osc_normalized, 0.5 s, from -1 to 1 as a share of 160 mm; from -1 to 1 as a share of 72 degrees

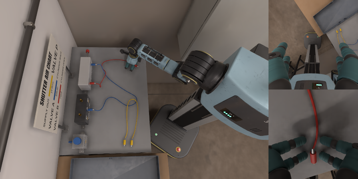R -46 -562 853, 1 -3 -100, -99 -16 0, 24, tips 19 -20 109, 19 20 109, -19 19 108, -19 -19 108. L 411 -12 1366, 0 0 -100, 0 -100 0, 112, tips 19 66 131, 19 -66 131, -19 -66 131, -19 66 131. Base. Camera 444 -291 1847, -33 -15 -93, -56 83 6

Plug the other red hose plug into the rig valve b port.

[0.002, 0.001, -0.006, 0.000, 0.000, 0.000, 0.80, 0.000, 0.042, 0.003, 0.000, -0.044, -0.002, 0.000, -0.038, 0.000, 0.000, 0.038, -0.001, 0.001, 0.003, 0.000, 0.000, 0.000, 0.000, -1.00, 0.000, 0.000, 0.000, 0.000, 0.000, 0.000, 0.000, 0.000, 0.000, 0.000, 0.000, 0.000, 0.000, 0.000, 0.000]
